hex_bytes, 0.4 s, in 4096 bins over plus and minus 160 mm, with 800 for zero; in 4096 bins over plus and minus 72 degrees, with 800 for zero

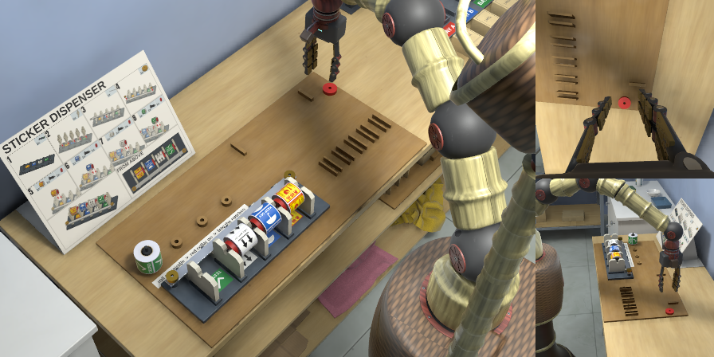R 133 1369 1432, 0 100 -1, -82 0 57, 54. Base. Camera 1492, 0 79 62, 100 1 0

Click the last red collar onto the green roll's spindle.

6027E5A7E800800800978800800800
